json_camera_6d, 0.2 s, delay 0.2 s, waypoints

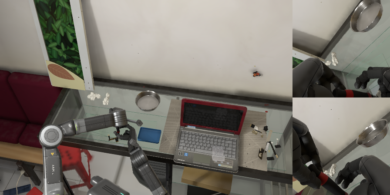R -149 172 1651, -85 -26 46, 50 -66 55, 29, tips 15 25 124, 24 69 125, 6 69 125, -10 40 66, -21 39 59. L -155 134 1612, -29 60 75, -8 76 -64, 3, tips 15 -34 124, 16 -59 125, 6 -45 65, -10 -43 57, -22 -41 52. Camera 1422, -5 -66 -75
{"right": {"position": [-0.149, 0.172, 1.651], "rotation": [-0.166, -0.703, -0.692, 0.502, -0.664, 0.555], "gripper": 0.029, "thumb": [0.015, 0.025, 0.124], "index": [0.024, 0.069, 0.125], "middle": [0.006, 0.069, 0.125], "ring": [-0.010, 0.040, 0.066], "little": [-0.021, 0.039, 0.059]}, "left": {"position": [-0.155, 0.134, 1.612], "rotation": [0.955, 0.242, 0.171, -0.078, 0.762, -0.642], "gripper": 0.003, "thumb": [0.015, -0.034, 0.124], "index": [0.016, -0.059, 0.125], "middle": [0.006, -0.045, 0.065], "ring": [-0.010, -0.043, 0.057], "little": [-0.022, -0.041, 0.052]}}

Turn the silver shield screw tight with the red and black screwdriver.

{"right": {"position": [-0.148, 0.171, 1.651], "rotation": [-0.171, -0.706, -0.688, 0.503, -0.662, 0.555], "gripper": 0.022, "thumb": [0.015, 0.028, 0.124], "index": [0.024, 0.066, 0.125], "middle": [0.006, 0.065, 0.125], "ring": [-0.011, 0.040, 0.066], "little": [-0.021, 0.039, 0.059]}, "left": {"position": [-0.154, 0.134, 1.612], "rotation": [0.955, 0.241, 0.175, -0.074, 0.762, -0.643], "gripper": 0.000, "thumb": [0.015, -0.038, 0.123], "index": [0.017, -0.053, 0.123], "middle": [0.006, -0.045, 0.065], "ring": [-0.010, -0.043, 0.057], "little": [-0.022, -0.041, 0.052]}}
